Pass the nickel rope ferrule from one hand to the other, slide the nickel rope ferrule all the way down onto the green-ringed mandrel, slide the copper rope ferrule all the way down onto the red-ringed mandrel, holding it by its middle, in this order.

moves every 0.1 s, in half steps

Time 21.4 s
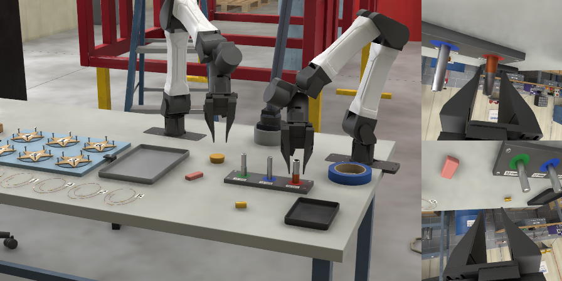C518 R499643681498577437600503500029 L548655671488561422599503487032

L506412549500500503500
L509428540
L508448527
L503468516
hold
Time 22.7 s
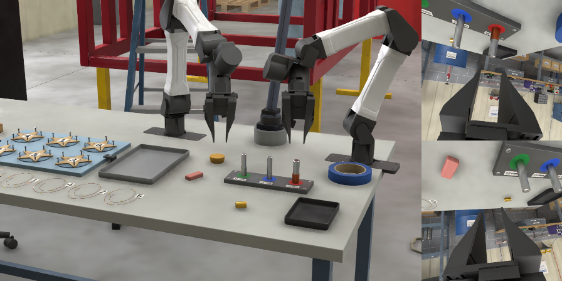C518 R499643681498577437600503500029 L549640680488561422599504487032

done
